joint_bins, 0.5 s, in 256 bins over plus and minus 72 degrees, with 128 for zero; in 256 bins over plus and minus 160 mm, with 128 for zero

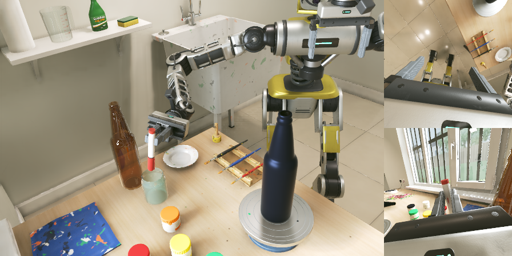R joints 18 75 -29 98 -51 -32 -66, 574 -491 957, 96 -20 19, -23 -96 17, 16. L joints 140 1 -109 64 141 -99 59, 403 -26 1116, 0 0 -100, 0 -100 0, 110. Torso joints 285. Camera 1217 -258 1430, -82 -16 -55, -14 99 -8

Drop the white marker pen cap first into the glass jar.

128 116 124 119 134 124 125 0 128 128 128 128 128 128 128 255 128
